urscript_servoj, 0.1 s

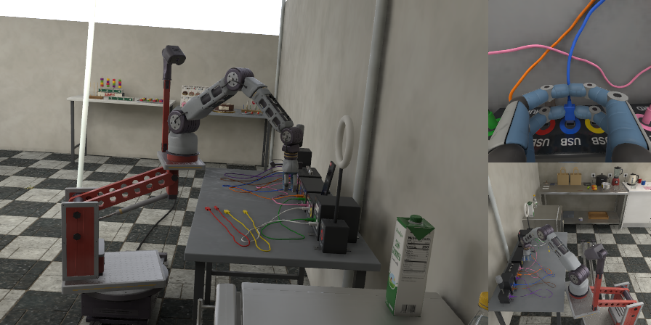R joints 54 50 81 3 48 -131, 685 -537 844, 4 0 -100, 26 97 1, 0, tips 18 -6 129, 18 4 130, -18 14 129, -18 -14 130. Torso joints 389. Base. Camera -116 -2477 1420, 28 94 -21, 96 -27 7
servoj([0.9493, 0.8698, 1.4160, 0.0457, 0.8300, -2.2874])
rq_move(255)
set_thumb([0.018, -0.006, 0.129])
set_index([0.018, 0.004, 0.130])
set_middle([-0.018, 0.014, 0.129])
set_ring([-0.018, -0.014, 0.130])
set_torso([0.389])
set_base([0.000, 0.000, 0.0000])

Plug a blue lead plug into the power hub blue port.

servoj([0.9439, 0.8798, 1.3978, 0.0454, 0.8375, -2.2823])
set_thumb([0.018, 0.017, 0.107])
set_index([0.018, -0.031, 0.092])
set_middle([-0.018, -0.022, 0.097])
set_ring([-0.018, 0.022, 0.096])
